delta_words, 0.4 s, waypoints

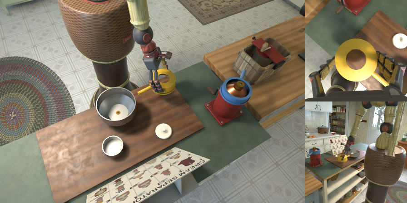R 76 805 625, 36 93 -12, -31 0 -95, 122. Base. Camera 907, 2 85 53, 100 -3 0

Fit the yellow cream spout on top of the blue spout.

R right 84 up 121 near 28 ccw 5 close 10 B500500500
